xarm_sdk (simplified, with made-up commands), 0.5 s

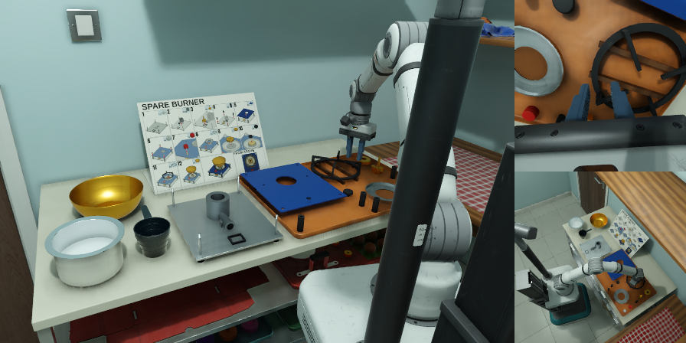R 654 -134 98, 1 -2 -100, 77 64 -1, 28. Base. Camera -451 436 585, 89 -19 -42, -19 -98 3
arm.set_servo_cartesian([653.7, -133.7, 98.3, -179.6, 1.1, 130.1])
arm.set_gripper_position(216)
base.move(0.0, 0.0, 0.0)

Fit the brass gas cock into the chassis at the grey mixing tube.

arm.set_servo_cartesian([694.7, -245.3, 93.0, -179.6, -0.2, 130.2])
